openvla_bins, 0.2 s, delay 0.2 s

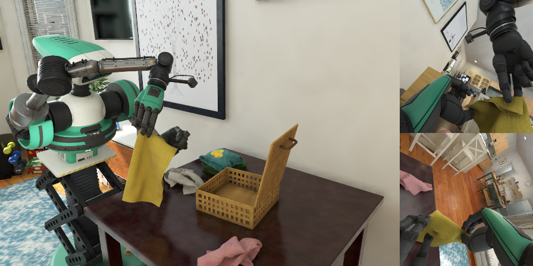R -159 -5 943, -31 90 30, -2 31 -95, 1, tips 16 42 122, 23 58 125, 6 57 124, -10 42 56, -22 42 51. L -80 36 979, 17 33 -93, -81 59 6, 29, tips 15 -24 124, 24 -67 125, 7 -69 125, -10 -40 66, -21 -39 59. Camera 1352, -3 -95 -32

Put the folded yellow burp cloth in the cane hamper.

128 128 128 128 128 128 1 128 128 128 128 128 128 128 128 128 128 128 128 128 128 128 127 129 128 128 129 128 43 128 126 128 128 131 128 128 130 128 128 128 128 128 128 128
